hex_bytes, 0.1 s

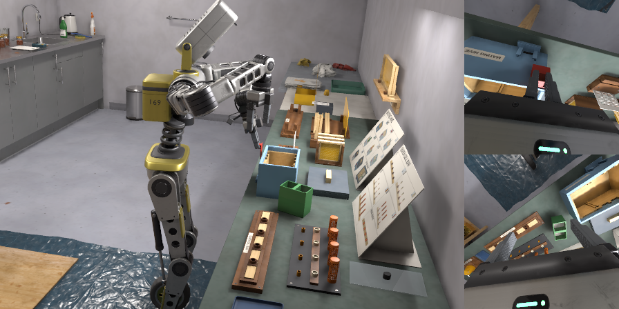R 122 482 1684, 0 100 0, 51 0 86, 110. L 150 670 2004, 34 94 -6, 18 0 98, 13. Base. Camera 810, 2 34 94, 100 -6 0

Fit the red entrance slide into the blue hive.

80080080080080080000080878C865800800800FFF800800800
